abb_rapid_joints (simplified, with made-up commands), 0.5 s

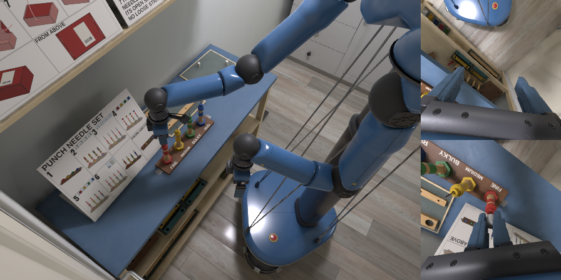R joints -21 41 51 0 -92 13, 624 -7 178, 0 0 -100, -13 99 0, 14. L joints -11 -10 123 0 -113 11, 353 161 183, 0 0 -100, 0 100 0, 94. Torso joints 837. Base. Camera 472 628 1143, -2 -55 -84, -100 -1 3
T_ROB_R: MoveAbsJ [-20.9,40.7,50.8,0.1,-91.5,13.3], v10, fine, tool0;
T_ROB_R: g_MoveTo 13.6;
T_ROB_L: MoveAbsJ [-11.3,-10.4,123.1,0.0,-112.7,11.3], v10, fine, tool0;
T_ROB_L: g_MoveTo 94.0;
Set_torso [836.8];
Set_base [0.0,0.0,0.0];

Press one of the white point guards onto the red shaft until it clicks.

T_ROB_R: MoveAbsJ [-20.9,41.3,47.7,0.1,-89.0,13.3], v30, fine, tool0;
T_ROB_R: g_MoveTo 0.0;
T_ROB_L: MoveAbsJ [-11.2,-10.0,122.7,0.0,-112.8,11.2], v10, fine, tool0;
Set_base [-0.1,-0.1,0.0];
